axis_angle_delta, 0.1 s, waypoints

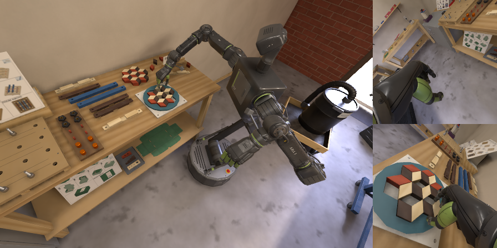R 511 -288 62, 1 0 -100, 87 49 1, 29, tips 15 16 124, 15 77 125, 6 44 74, -10 40 66, -21 39 59. L 335 430 282, 1 0 -100, -97 -26 -1, 29, tips 14 -16 124, 15 -77 125, 6 -44 74, -10 -41 66, -21 -39 59. Base. Camera 647 678 889, -23 -57 -79, -97 20 14

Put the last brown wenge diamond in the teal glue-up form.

right position: 0.6 -1.0 0.6; rotation: 0.04 0.03 1.00 1.1; gripper: 2.9; thumb: 0.0 0.0 0.0; middle: -0.1 0.0 0.0; ring: 0.0 0.1 -0.1; little: 0.0 0.0 -0.1
left position: 0.0 0.0 0.0; rotation: -0.16 -0.13 0.98 0.3; gripper: 3.0; thumb: 0.0 0.1 0.0; index: 0.0 0.0 0.0; middle: 0.0 0.0 -0.1; ring: 0.0 0.0 -0.1; little: -0.1 0.0 -0.1
base: 0.0 0.0 0.0
